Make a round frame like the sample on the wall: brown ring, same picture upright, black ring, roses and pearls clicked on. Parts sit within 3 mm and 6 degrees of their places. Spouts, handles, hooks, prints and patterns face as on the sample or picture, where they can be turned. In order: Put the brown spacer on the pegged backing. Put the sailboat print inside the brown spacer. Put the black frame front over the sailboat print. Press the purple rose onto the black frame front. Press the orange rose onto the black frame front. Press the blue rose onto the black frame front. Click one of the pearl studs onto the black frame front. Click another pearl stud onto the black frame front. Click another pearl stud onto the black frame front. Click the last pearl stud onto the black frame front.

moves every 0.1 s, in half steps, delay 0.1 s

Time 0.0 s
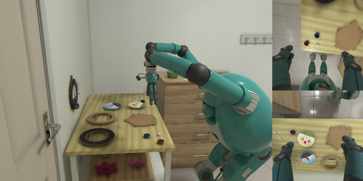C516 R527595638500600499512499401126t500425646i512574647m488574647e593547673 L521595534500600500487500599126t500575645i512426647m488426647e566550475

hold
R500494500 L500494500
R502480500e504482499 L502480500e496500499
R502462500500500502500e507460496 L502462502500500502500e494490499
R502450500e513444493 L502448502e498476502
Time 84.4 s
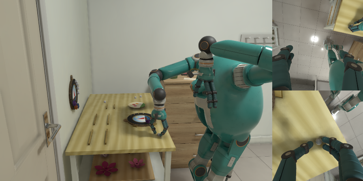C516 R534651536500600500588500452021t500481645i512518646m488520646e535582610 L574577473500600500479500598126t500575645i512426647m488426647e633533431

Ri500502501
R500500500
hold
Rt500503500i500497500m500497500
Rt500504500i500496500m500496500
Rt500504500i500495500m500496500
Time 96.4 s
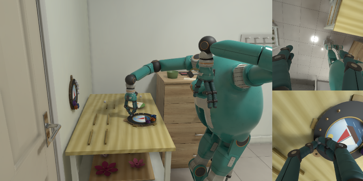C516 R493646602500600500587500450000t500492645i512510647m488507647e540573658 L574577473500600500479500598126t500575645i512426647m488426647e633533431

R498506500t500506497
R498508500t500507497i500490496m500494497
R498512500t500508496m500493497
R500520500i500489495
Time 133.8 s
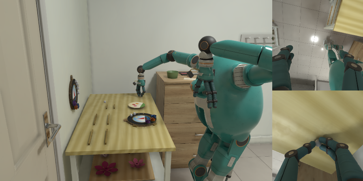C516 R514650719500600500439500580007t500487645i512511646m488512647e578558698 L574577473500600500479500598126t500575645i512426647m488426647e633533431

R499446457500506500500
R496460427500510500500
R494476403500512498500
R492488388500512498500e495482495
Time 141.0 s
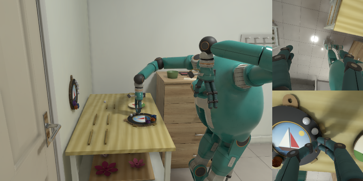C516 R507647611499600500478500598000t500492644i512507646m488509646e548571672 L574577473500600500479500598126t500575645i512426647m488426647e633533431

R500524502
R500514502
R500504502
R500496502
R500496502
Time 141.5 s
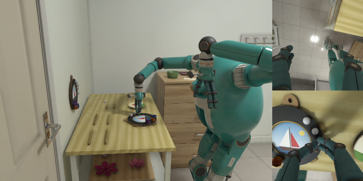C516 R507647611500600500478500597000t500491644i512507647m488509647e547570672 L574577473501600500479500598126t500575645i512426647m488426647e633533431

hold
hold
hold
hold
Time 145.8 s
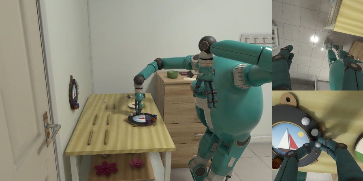C516 R507648612500600500478500598007t500486644i512509646m488513645e548571672 L574577473500600500479500598126t500575645i512426647m488426647e633533431

R499506504t500502499i500498499m500499499
Rt500499500i500501500m500501500
Rt500498500i500502500m500502500
Rt500497500i500504500m500504500
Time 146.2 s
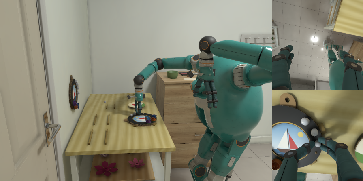C516 R507649612500600500478500597010t500485645i512509646m488514645e548571672 L574577473500600500479500598126t500575645i512426647m488426647e633533431

Rt500496500i500505500m500505500
Rt500491500i500514500m500507500
Rt500489501i500516500m500506501
Rt500490501i500514500
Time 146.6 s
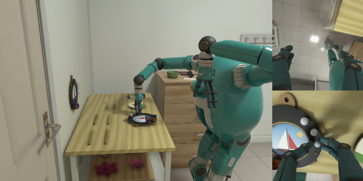C516 R507649612500600500478500598022t500479644i512518646m488520645e548571672 L574577473500600500479500598126t500575645i512426647m488426647e633533431

Rt500492501i500504501m500503501
R500492498t500498501i500499501
R500476498t500503500i500497500
R500454500
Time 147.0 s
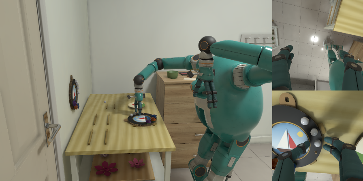C516 R507648612500600500478500597036t500471646i512525647m488523646e548571672 L574577473500600500479500598126t500575645i512426647m488426647e633533431

R500442500t500503500
R500436500t500502500i500499500
R500438500
R500450500e500470502
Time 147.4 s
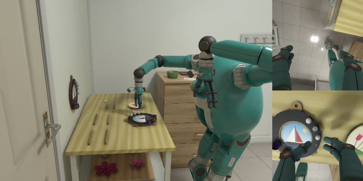C516 R507635612500600500478500598031t500475645i512524646m488523646e548566673 L574577473500600500479500598126t500575645i512426647m488426647e633533431

R500466500
R500484500
hold
hold
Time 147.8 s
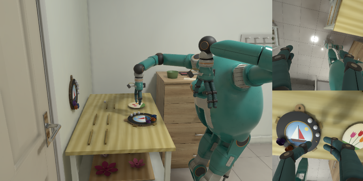C516 R507629612500600500478500598030t500476645i512523646m488523646e548562674 L574577473500600500479500598126t500575645i512426647m488426647e633533431

hold
B500498502
B500493505
B500487508
B500483511
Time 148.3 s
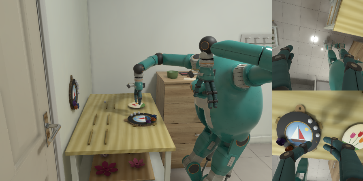C516 R506629612500600500477500597030t500476645i512523646m488523646e547562674 L574577474500600500478500598126t500575645i512426647m488426647e634533432

B499478514
B499474517
B499471519
B500468521
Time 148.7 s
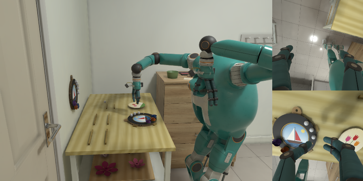C516 R502629617500600500473500596030t500476645i512523646m488523646e542562680 L577577482500600500474500597126t500575645i512426647m488426647e638533441

B500465523
B500464524
B499464524
B499463524
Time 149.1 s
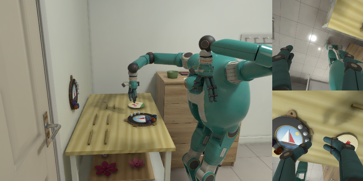C516 R496629622500600500466500594030t500476645i512523646m488523646e531562688 L579577493500600500467500595126t500575645i512426647m488426647e643533456

B500463524
B500465524
B500466523
B499469520
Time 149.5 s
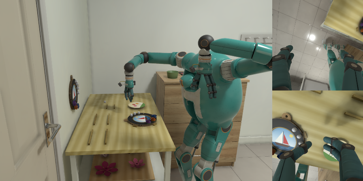C516 R489629628500600500459500591030t500476645i512523646m488523646e520562695 L582577505500600500461500592126t500575645i512426647m488426647e648533473

B499473518
B499477516
B500480513
B500484510
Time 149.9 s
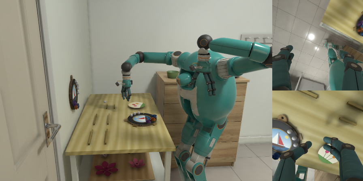C516 R484629631500600500454500589030t500476645i512523646m488523646e510562701 L583577513500600500456500590126t500575645i512426647m488426647e651533486

B500490507
B500495504
hold
hold
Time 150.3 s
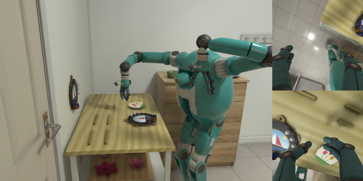C516 R482629632500600500453500588030t500476645i512523646m488523646e506562703 L583577516500600500454500589126t500575645i512426647m488426647e652533491

hold
hold
R498500502500498500500t500499500i500501500m500501500
R494502508500490500500t500497500i500503500m500504500
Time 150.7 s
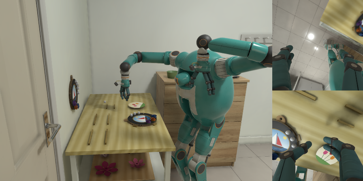C516 R482629632500600500453500588030t500476645i512523646m488523646e506562703 L583577516500600500454500589126t500575645i512426647m488426647e652533491

R486504516500480500500
R474508528500464500500
R463510539500448500500m500501500
R451512553500430500500
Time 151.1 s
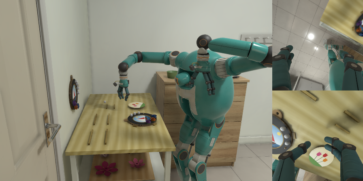C516 R478631637500600500436500577036t500473646i512526646m488527646e507562704 L583577516500600500454500589126t500575645i512426647m488426647e652533491

R443514563500418500500
R439518567500410500500
R437516569500406500500
R437516569500406500500e506500510
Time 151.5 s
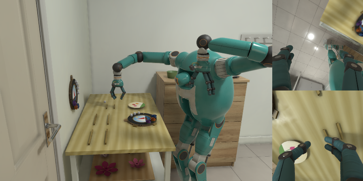C516 R466634650500600500403500526037t500473646i512526646m488527646e509562709 L583577516500600500454500589126t500575645i512426647m488426647e652533491

R437516569500406502500e504500506
R435518569500406502500e502506502
R437518569500408500500
R437518569500408500500
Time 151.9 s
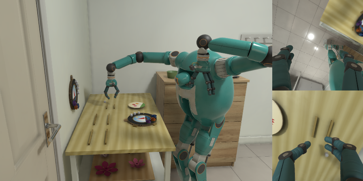C516 R452638665500600500409500459037t500473646i512526646m488527646e510563711 L583577516500600500454500589126t500575645i512426647m488426647e652533491

R439514563500410502500
R447514555500420502500
R457512545500436502500
R469508534500454502500
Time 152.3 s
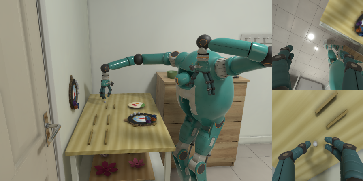C516 R440641679500600499449500414037t500473646i512526646m488527646e508567707 L583577516500600500454500589126t500575645i512426647m488426647e652533491

R482504522502470502500
R490502510502486500500
hold
hold
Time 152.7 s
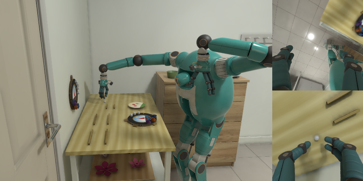C516 R436642682501600500466500406037t500473646i512526646m488527646e507569703 L583577516500600500454500589126t500575645i512426647m488426647e652533491

R500498500500500502500
hold
hold
hold
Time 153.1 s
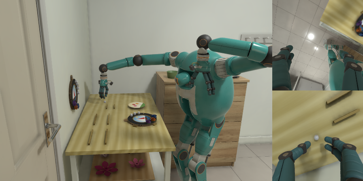C516 R436642682500600500466500406037t500473646i512526646m488527646e507569704 L583577516500600500454500589126t500575645i512426647m488426647e652533491

R500504500500490500500t500505500i500495500m500495500
R500508502500480500500
R500514504500466500500t500505500m500495500
R500518506500454500500t500502500i500499500m500499500
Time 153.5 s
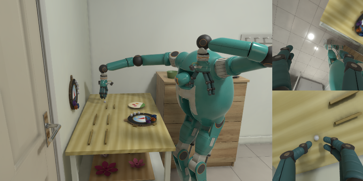C516 R436643683500600500475500403029t500477645i512522646m488523646e507570704 L583577516500600500454500589126t500575645i512426647m488426647e652533491

R500520508500448500500t500505498i500496499m500496499
R498522508500450500500t500502500i500499500m500499500e498506494
R498524504500464500500t500505499i500497499m500496499
R498526500500480500500t500498501i500501501m500501501
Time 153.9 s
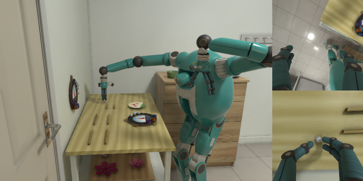C516 R436647684500600500511500401023t500480645i512520646m488520646e507572703 L583577516500600500454500589126t500575645i512426647m488426647e652533491

R500526500500490500500t500498501i500500501m500500501
R500520500
R500512500
hold
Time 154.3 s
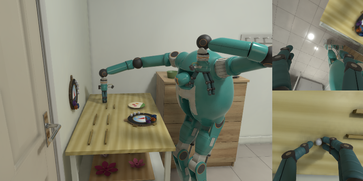C516 R436652684500600500518500402024t500479646i512520647m488520647e507574701 L583577516500600500454500589126t500575645i512426647m488426647e652533491

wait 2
Rt500506500i500494500m500494500
hold
Rt500506500i500494500m500494500
Rt500506500i500494500m500494500
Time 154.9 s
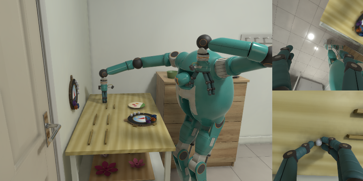C516 R436653684500600500518500402016t500483646i512516647m488516647e507574701 L583577516500600500454500589126t500575645i512426647m488426647e652533491

Rt500506500i500494500m500494500
Rt500500499i500499499m500494499
Rt500502499i500497499m500498499
Rt500507497i500494497m500496498
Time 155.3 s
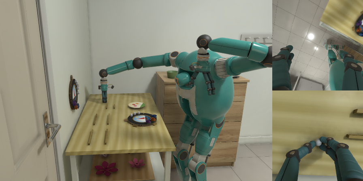C516 R436652684500600500518500402009t500486646i512514648m488511647e507574701 L583577516500600500454500589126t500575645i512426647m488426647e652533491

Rt500512496i500491497m500495498
Rt500514495i500489496m500492497
hold
hold
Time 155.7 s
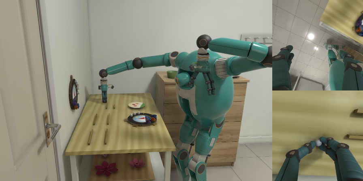C516 R436653684500600500518500402007t500488646i512513647m488510647e507574701 L583577516500600500454500589126t500575645i512426647m488426647e652533491

R500486500t500511495
R502472500i500488496
R504454496500496500500
R512444488500488500500
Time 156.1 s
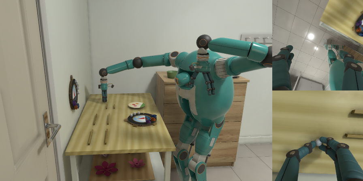C516 R436650684500600500518500402007t500488646i512513647m488510647e507573702 L583577516500600500454500589126t500575645i512426647m488426647e652533491

R532446470500468500500
R555458451500446500500
R573476435502428500500e519470538
R581488427502416500500e516476528
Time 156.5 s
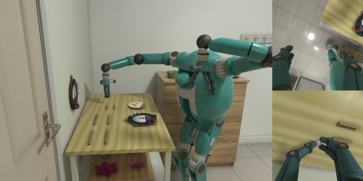C516 R443639678500600500540500408006t500488646i512513647m488510647e510566710 L583577516500600500454500589126t500575645i512426647m488426647e652533491

R587498421500412498500e510486518
R589502417500410498500e504494508
R589500417500408498500e500496500
R589498417498408498500
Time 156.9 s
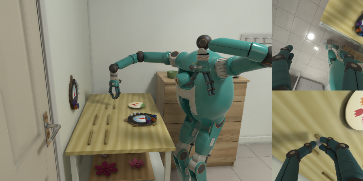C516 R461638662499600501587501451006t500488646i512513647m488510647e512563714 L583577516501600500454500589126t500575645i512426647m488426647e652533491

R591502417500410498500
R587502419500412498500
R587500419500410498500
R587500419500410498500
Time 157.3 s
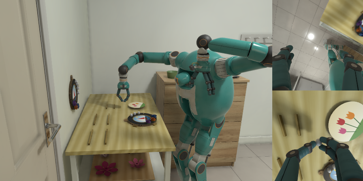C516 R480637644500600500599500516006t500488646i512513647m488510647e510564711 L583577516500600500454500589126t500575645i512426647m488426647e652533491

R587500417500410500500e475512448
R587502419500410500500e475512440
R583504423500414498500
R577506427500420498500
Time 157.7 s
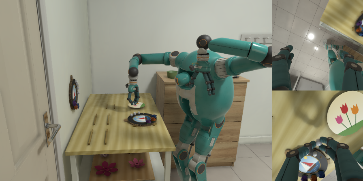C516 R499638626499600500567500575006t500488646i512513647m488510647e505567700 L583577516501600500454500589126t500575645i512426647m488426647e652533491

R565518439500434498500
R551528453500448500500
R530532474498470500500
R510528490498488500500
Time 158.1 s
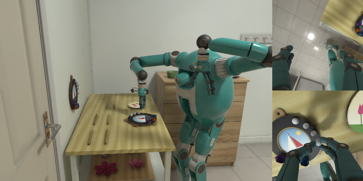C516 R514641613500600500521500598006t500488646i512513647m488510647e502572686 L583577516500600500454500589126t500575645i512426647m488426647e652533491

R502516500
R500506500
hold
hold
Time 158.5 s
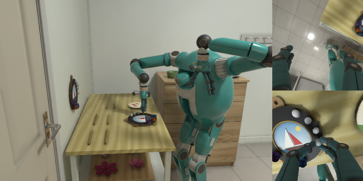C516 R515645612500600500516500599006t500488646i512513647m488510647e502574685 L583577516500600500454500589126t500575645i512426647m488426647e652533491

hold
R502506500
R504512500
R502516500
R500512500
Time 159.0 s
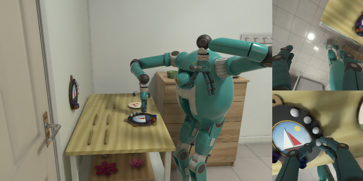C516 R516646611500600500516500599006t500488646i512513647m488510647e502575685 L583577516500600500454500589126t500575645i512426647m488426647e652533491

R500508500
hold
hold
hold
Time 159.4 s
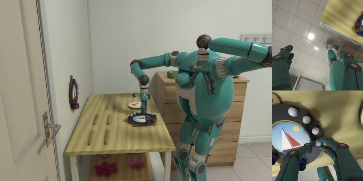C516 R516648611500600500516500599006t500488646i512513647m488510647e503576684 L583577516500600500454500589126t500575645i512426647m488426647e652533491

R500504500t500506498i500494498m500496499
R500508500t500499500i500499500m500499500
R500508500t500499500i500502500m500502500
Rt500498500i500503500m500503500
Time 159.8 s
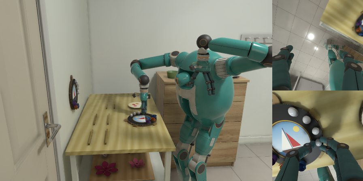C516 R516648611500600500516501599008t500487646i512514648m488511647e503576684 L583577516500600500454500589126t500575645i512426647m488426647e652533491

Rt500497500i500504500m500504500
Rt500492500i500508500m500509500
R500498502t500491500i500508500m500510500
R500490502t500491500i500508500m500509500
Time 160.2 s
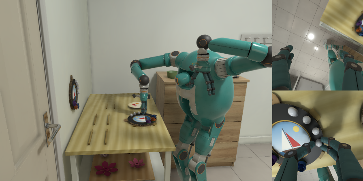C516 R516649611500600500516501599017t500483645i512518647m488516646e503577684 L583577516500600500454500589126t500575645i512426647m488426647e652533491

R500482500t500496500i500503500m500504500
R500482500t500501500i500499500m500499500
R500490500t500502500i500497500
hold
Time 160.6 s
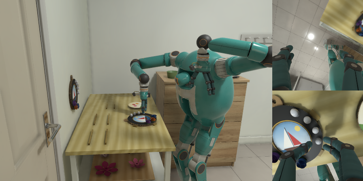C516 R516645612500600500516500599027t500478645i512522647m488521647e502575685 L583577516500600500454500589126t500575645i512426647m488426647e652533491

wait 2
Rt500505500i500495500m500495500
hold
Rt500505500i500495500m500495500
Rt500505500i500495500m500495500
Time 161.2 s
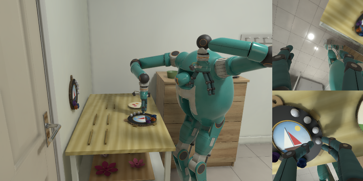C516 R516645611500600500516500599018t500482645i512517647m488517647e502575685 L583577516500600500454500589126t500575645i512426647m488426647e652533491

Rt500505500i500495500m500495500
Rt500505500i500495500m500495500
Rt500505500i500494500m500495500
Rt500505500i500494500m500495500
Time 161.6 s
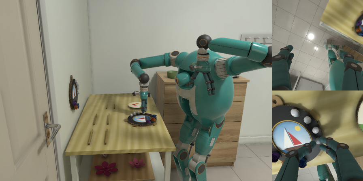C516 R516645611500600500516500599006t500488645i512512647m488511647e502575685 L583577516500600500454500589126t500575645i512426647m488426647e652533491

Rt500505500i500499500m500495500
Rt500501499i500498499m500499499
R500500500t500504498i500495498m500497498
Rt500507496i500493497m500494497
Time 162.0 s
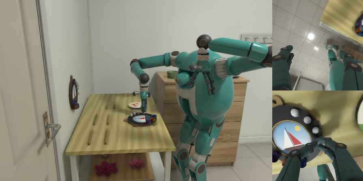C516 R516645611500600500516500599001t500491646i512510647m488508647e502575685 L583577516500600500454500589126t500575645i512426647m488426647e652533491

hold
R500502500
R500506500
R500508500
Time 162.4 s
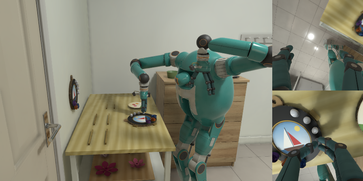C516 R516645612500600500516500599000t500493645i512509647m488508647e502575685 L583577516500600500454500589126t500575645i512426647m488426647e652533491

R500512500t500506497i500493497m500494497
R500518500t500507497i500492496m500493497
R500524502t500508496i500491496m500492496
R500530502
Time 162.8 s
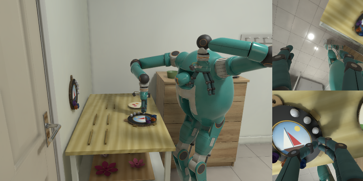C516 R516646611500600499516501599000t500493644i512509647m488509647e502575685 L584577516500600500454500589126t500575645i512426647m488426647e652533491

R500534502i500490496
Rt500505499i500492497m500493498
Rt500502500i500494498m500495499
hold
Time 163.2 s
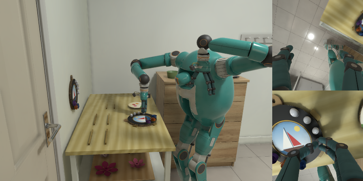C516 R516647611499600499516501599000t500494643i512510646m488509646e503576684 L584577516500600500454500589126t500575645i512426647m488426647e652533491

hold
R500520504
R500512504
R500502504
R500496504
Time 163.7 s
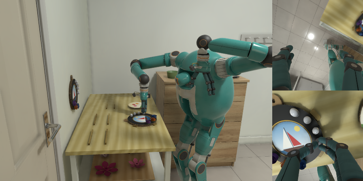C516 R516647611500600500516501599000t500493643i512510646m488509646e502576684 L583577516501600500454500589126t500575645i512426647m488426647e652533491

R500494504
Ri500494498
hold
hold
